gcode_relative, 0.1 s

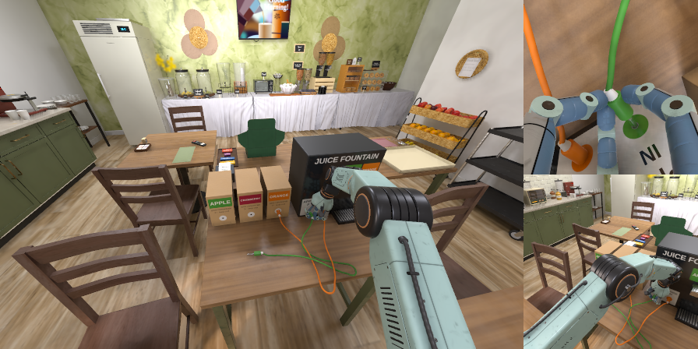R 640 -65 854, 10 19 -98, 80 57 19, 10, tips 0 -11 144, 17 10 147, -8 -1 142. Base. Camera 64 206 1496, 82 -3 -56, -4 -100 0

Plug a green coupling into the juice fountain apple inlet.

G91 G1 X1.2 Y0.6 Z-0.8 A0.3 B-3.7 C-0.9 S0.0
